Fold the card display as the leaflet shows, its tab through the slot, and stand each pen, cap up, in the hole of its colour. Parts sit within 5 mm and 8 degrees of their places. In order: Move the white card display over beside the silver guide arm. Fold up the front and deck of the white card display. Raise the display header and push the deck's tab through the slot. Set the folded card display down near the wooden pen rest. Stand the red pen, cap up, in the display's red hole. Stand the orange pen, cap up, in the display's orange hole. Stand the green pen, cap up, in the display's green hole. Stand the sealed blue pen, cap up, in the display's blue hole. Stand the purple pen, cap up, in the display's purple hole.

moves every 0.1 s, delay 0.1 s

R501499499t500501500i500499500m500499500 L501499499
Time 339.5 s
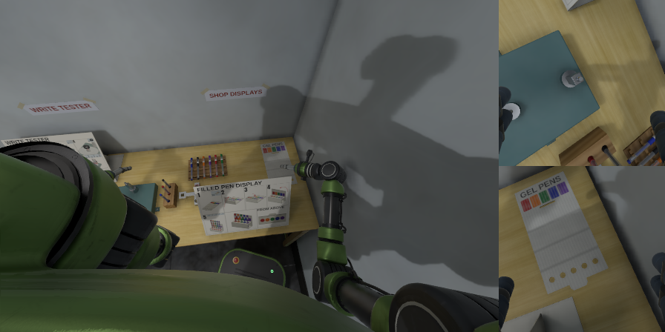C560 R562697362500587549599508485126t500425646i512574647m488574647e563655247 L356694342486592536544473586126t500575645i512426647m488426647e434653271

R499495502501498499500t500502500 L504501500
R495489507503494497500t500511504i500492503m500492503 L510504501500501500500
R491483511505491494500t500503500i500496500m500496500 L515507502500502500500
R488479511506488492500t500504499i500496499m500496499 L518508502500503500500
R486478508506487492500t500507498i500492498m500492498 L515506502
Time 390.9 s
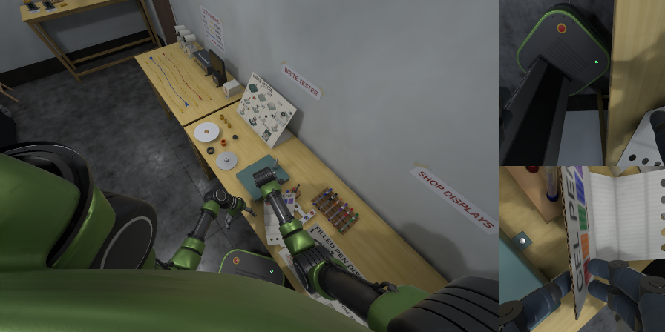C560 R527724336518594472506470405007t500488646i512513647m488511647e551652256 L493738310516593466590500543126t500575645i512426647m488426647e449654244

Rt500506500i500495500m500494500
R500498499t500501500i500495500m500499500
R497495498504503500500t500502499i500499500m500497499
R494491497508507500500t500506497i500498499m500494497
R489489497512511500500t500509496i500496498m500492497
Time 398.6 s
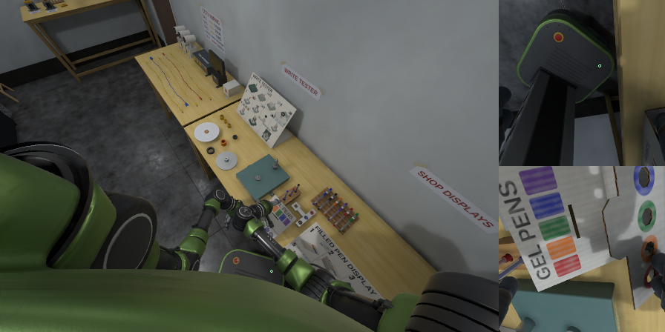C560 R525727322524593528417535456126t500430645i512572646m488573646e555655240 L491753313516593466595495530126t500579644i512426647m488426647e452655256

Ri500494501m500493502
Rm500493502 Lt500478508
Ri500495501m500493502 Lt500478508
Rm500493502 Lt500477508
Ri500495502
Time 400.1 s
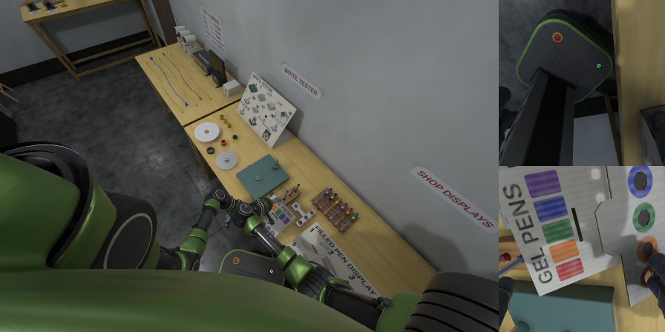C560 R526727324525594522419533451126t500426645i512572647m488571647e553655242 L491752313517593466595494530126t500575645i512426647m488426647e452655256

R516512493494499504500m500499501 Lt500477506
R516511487496500503500m500499501
R515510484
R512506486i500499501 L498503495498498507500
R509505489 L499496495498496506500
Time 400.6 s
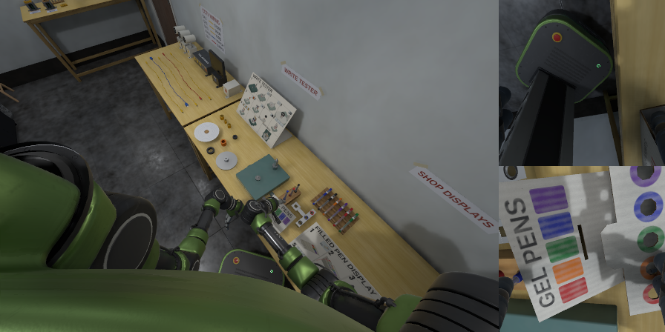C560 R532732321520597513419524447126t500425645i512575646m488576647e557656239 L491752313517593466595494530126t500575645i512426647m488426647e452655255

R505503492i500498501m500497501 L496490506498495506500
Rm500497501 L492485520t500485504
L492486524t500492502
Rm500498500 L495490517t500508499
Lt500517496
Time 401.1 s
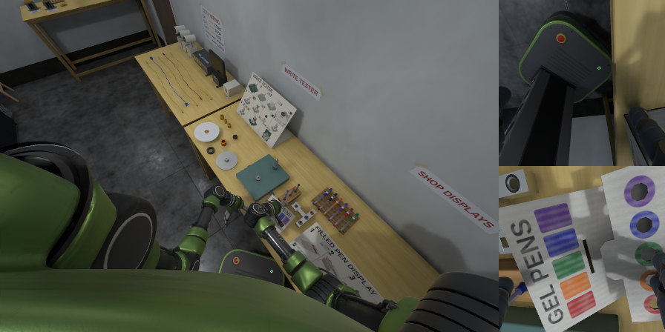C560 R535732319520597513419524447126t500425645i512574647m488573647e559656237 L489748317515593466594498535112t500555651i512426647m488426647e453655256

Lt500517495
Ri500500499 Lt500511496
Rm500501500
Ri500501499
Lt500501499
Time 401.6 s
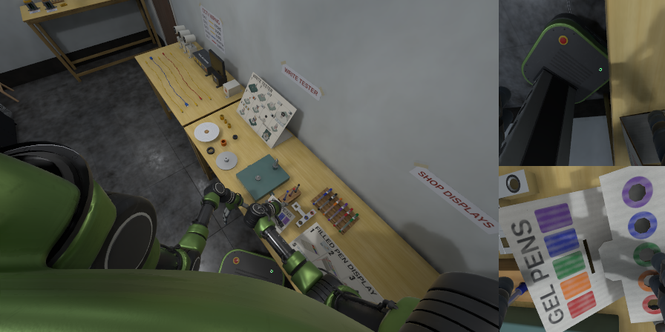C560 R535732319520597513419524447126t500425645i512573647m488572647e559656237 L489747319513593465594500535126t500574646i512426647m488426647e453655257

Rm500501499
L504497503499501500500
R499501497501500499500m500501499 L512492514497502500500
R497500496502500498500 L522487527496504500500
R496500495m500501500 L531484540495507499500
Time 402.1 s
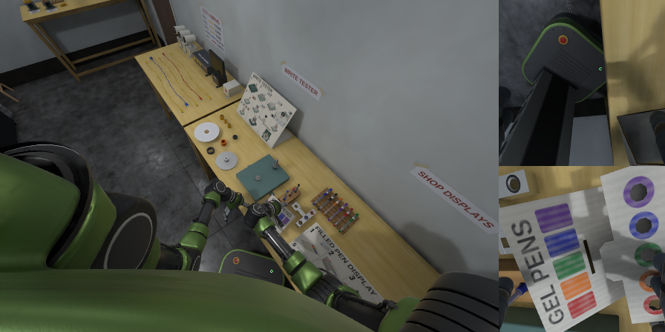C560 R535732319520597513419524447126t500425645i512573646m488573646e559656237 L490746321513592464594500534126t500575645i512426647m488426647e453656259

R496501494502499497500 L537483546496510499500
R496501495502500497500m500502500 L541482547496512498500
R497501495502500497500 L543483544497512498500
R498501496502500498500 L545483540498512498500
L543486531499511498500
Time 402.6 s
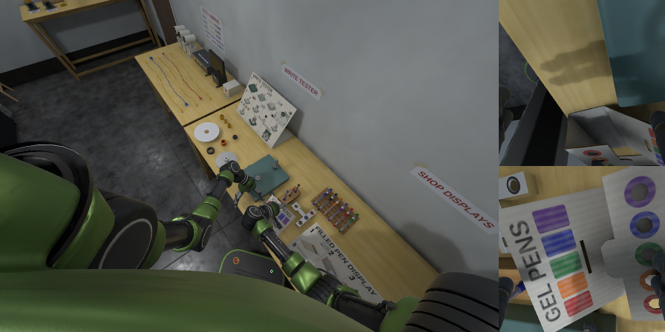C560 R533732317523596516420528448126t500425645i512574646m488574647e558656236 L507739340508589456598500519126t500575645i512426647m488426647e463651289

R499501497 L539492515
L530498497500504499500
L519501483
L506498476501500497500
L492488472501497493500
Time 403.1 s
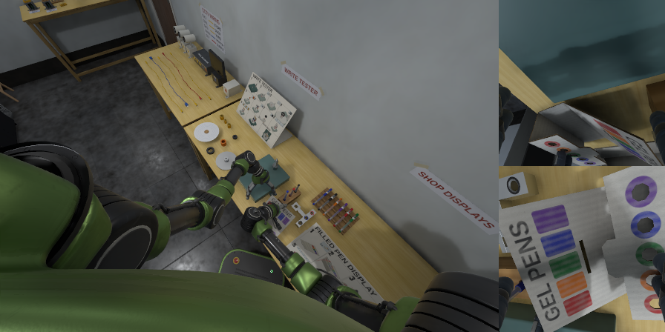C560 R533732317523596516420528448126t500425645i512574646m488575647e558656236 L520737343505589455599499510126t500575645i512426647m488426647e468649294

L483481472501494489500
Ri500500501 L481481475501493487500
L483486478501493487500
L485491480501494487500
Rm500499500 L488493483501495489500
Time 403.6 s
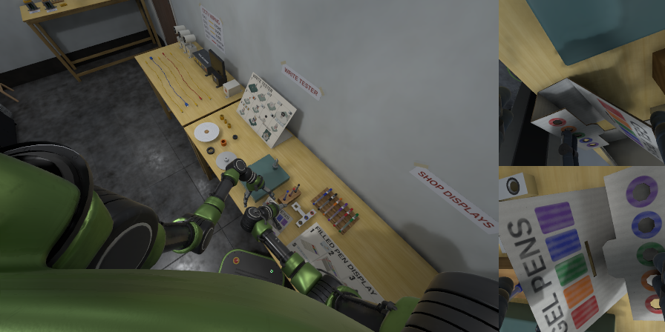C560 R533732317523596516420529448126t500425645i512575647m488575646e559656236 L515731333523588458597483518126t500575645i512426647m488426647e458655276

L492496489t500500501
Ri500498500 L496497495500498497500
L499499498
hold
hold
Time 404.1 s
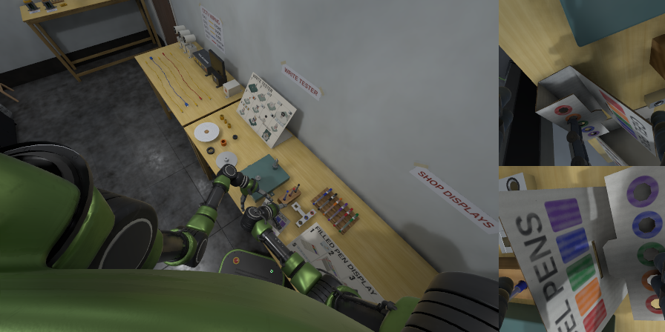C560 R533732317523596516420528448126t500425645i512575646m488574647e558656236 L512729330531586459595476522126t500576646i512426647m488426647e456655271

Ri500498501
L499499498t500499500
Rm500501500 L496498495
R500502498 L493496492t500499500
L491495491t500499500
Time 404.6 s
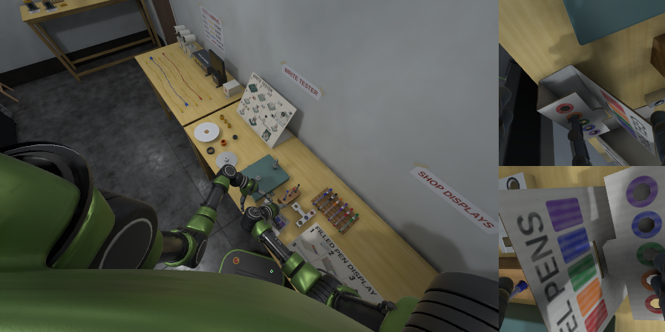C560 R533732317524596516420529448126t500425645i512575646m488574647e558656236 L512729329531586459595476522126t500576645i512426647m488426647e456655270

Ri500497501 L491495491
Lt500499500
hold
hold
hold
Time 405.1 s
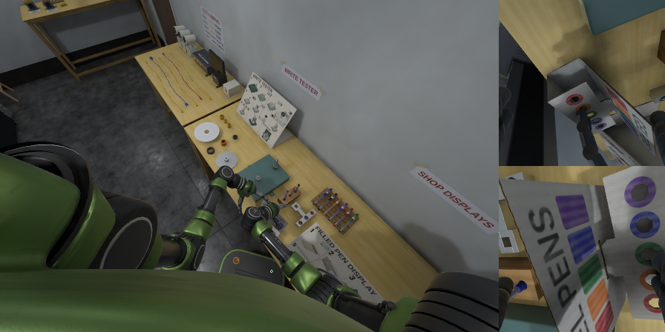C560 R533732317523596516420528448126t500425645i512573647m488574647e558656236 L509728327531586459595476522126t500575645i512426647m488426647e455655267

L501500500
R500500498i500499501 L501500500
L502500501
L502500501
Ri500499500
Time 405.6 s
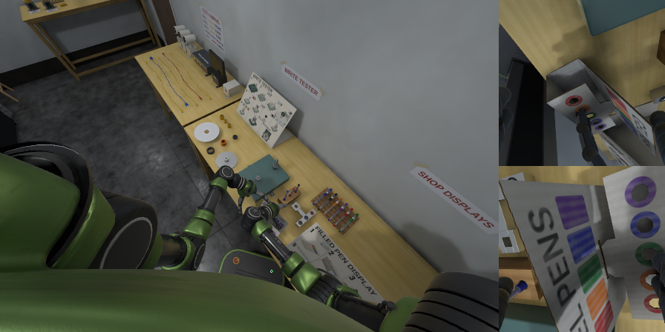C560 R533732317524596516420529448126t500425645i512574647m488574647e558656236 L509728327531586459595476522126t500575645i512426647m488426647e455655267

hold
Lt500500501
L500500499
hold
hold
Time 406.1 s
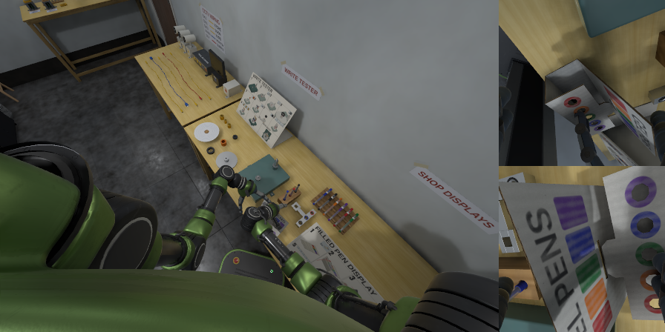C560 R533732317524596516420529448126t500425645i512574647m488574647e558656236 L510728328532586459594476522126t500576646i512426647m488426647e455655268

Lt500499500
L499499498
L495498494
Rm500499499 L491496491t500499500
L490496490
R500502498 L491496491
Rm500501500 L492497492
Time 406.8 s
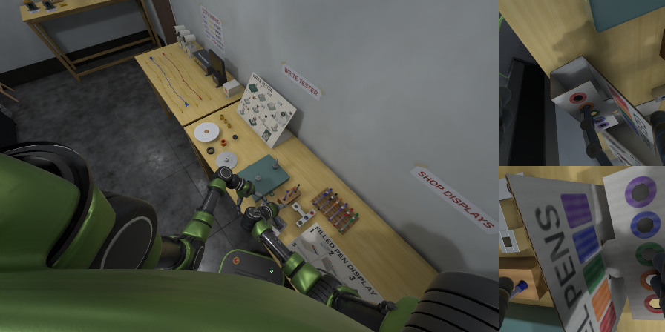C560 R533732317524596516420529448126t500425645i512574647m488573646e558656236 L507727325532586459594476522126t500575645i512426647m488426647e454656264

L493498493
hold
L498499497
hold
hold
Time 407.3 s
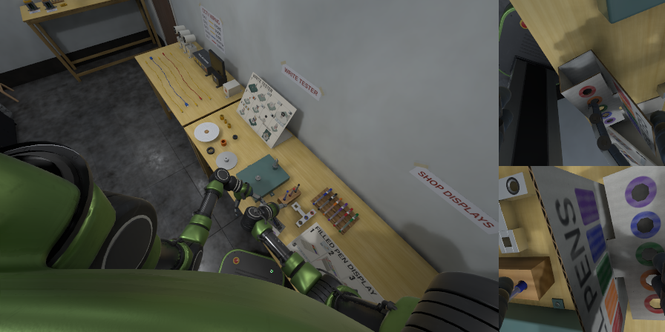C560 R533732317523596516420528448126t500425645i512574646m488574646e558656236 L505726323531586459595476522126t500575645i512426647m488426647e454656262

L496499495
Ri500499501 L492498492
L489498489
L490498491
L500499502
L510499514
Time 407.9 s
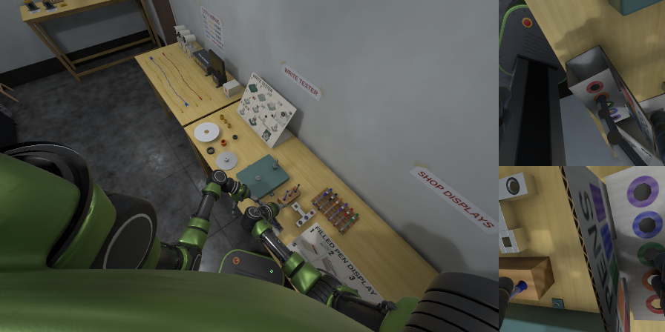C560 R533732317523596516420528447126t500425645i512575646m488574646e558656236 L502726321532586459594476522126t500575645i512426647m488426647e453656259

R501502499i500497501 L513499516
hold
hold
hold
hold
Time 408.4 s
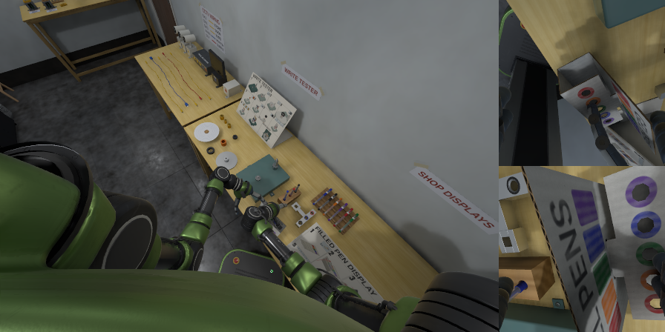C560 R533732317523596516420528447126t500425645i512574647m488574646e558656236 L505726325531586459595476522126t500575645i512426647m488426647e454656263

hold
hold
L497499497
L494498494
L491498491
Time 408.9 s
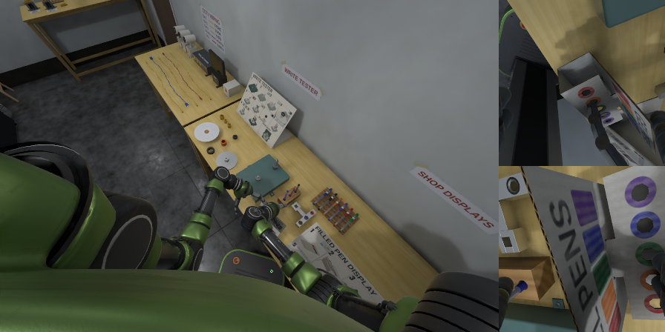C560 R533732317523596516420528447126t500425645i512574647m488574646e558656236 L505726325531586459595476522126t500575645i512426647m488426647e454656262

L490498490
L490498490
L492498492
Ri500498500 L501499503
L511500515
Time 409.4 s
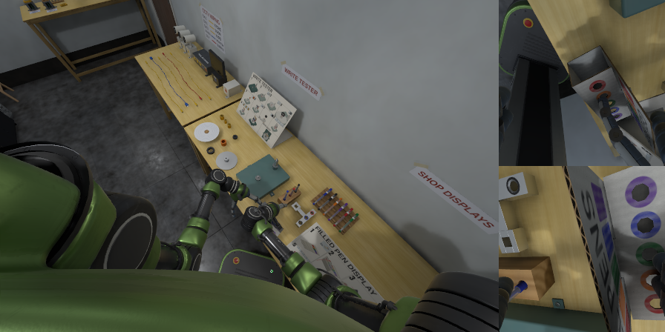C560 R533732317523596516420528447126t500425645i512575646m488574646e559656236 L501725321532586459594476522126t500575645i512426647m488426647e453656259

L513500516
hold
R500501498 L503499503
Ri500498501
Rm500499501
